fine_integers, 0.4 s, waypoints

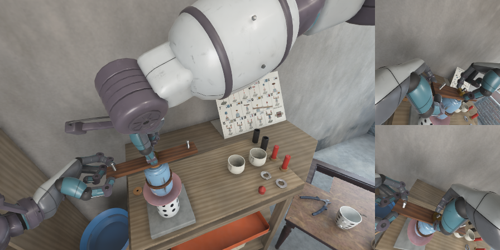R 719 62 323, -1 3 -100, 89 -45 -2, 12, tips 17 36 153, 24 80 155, 9 56 79. L 750 165 290, -25 -89 -37, -96 27 0, 19, tips 24 -31 133, 25 -85 135, 9 -56 78. Camera 374 142 652, 69 -41 -59, -57 -82 -10
71877,6178,32326,-26549,-16324,-113,1190,1662,3559,15262,2413,8018,15468,896,5559,7906,74966,16483,29025,12356,-16396,8390,1939,2399,-3063,13307,2526,-8512,13541,853,-5572,7829

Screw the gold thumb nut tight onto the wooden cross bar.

71774,6201,32334,-26645,-16225,-62,1634,1598,3127,15274,2414,8470,15504,900,5487,7962,74901,16578,29067,12365,-16390,8405,409,2477,-3969,12989,2758,-7348,13085,851,-5574,7818
